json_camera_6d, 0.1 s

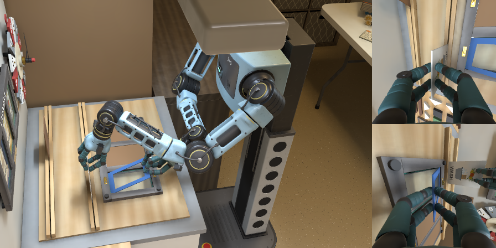R -141 156 1579, -85 50 16, -46 -59 -66, 0, tips 19 -7 130, 19 7 130, -19 7 130, -19 -7 130. L -327 132 1471, -42 74 52, 87 18 45, 0, tips 19 8 130, 19 -6 131, -19 -7 131, -19 8 131. Base. Camera 1233, 6 -76 -65
{"right": {"position": [-0.141, 0.156, 1.579], "rotation": [0.236, 0.639, -0.732, -0.464, -0.587, -0.663], "gripper": 0.000, "thumb": [0.019, -0.007, 0.130], "index": [0.019, 0.007, 0.130], "middle": [-0.019, 0.007, 0.130], "ring": [-0.019, -0.007, 0.130]}, "left": {"position": [-0.327, 0.132, 1.471], "rotation": [-0.238, -0.646, 0.725, 0.873, 0.184, 0.451], "gripper": 0.000, "thumb": [0.019, 0.008, 0.130], "index": [0.019, -0.006, 0.131], "middle": [-0.019, -0.007, 0.131], "ring": [-0.019, 0.008, 0.131]}, "base": [0.000, 0.000, 0.000]}

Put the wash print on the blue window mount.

{"right": {"position": [-0.146, 0.159, 1.580], "rotation": [0.236, 0.633, -0.737, -0.490, -0.577, -0.653], "gripper": 0.000, "thumb": [0.019, 0.002, 0.126], "index": [0.019, -0.005, 0.125], "middle": [-0.019, -0.002, 0.126], "ring": [-0.019, 0.003, 0.125]}, "left": {"position": [-0.327, 0.133, 1.471], "rotation": [-0.238, -0.646, 0.725, 0.873, 0.185, 0.451], "gripper": 0.000, "thumb": [0.019, 0.002, 0.128], "index": [0.019, 0.006, 0.125], "middle": [-0.019, 0.005, 0.125], "ring": [-0.019, -0.004, 0.125]}, "base": [0.000, 0.000, 0.000]}
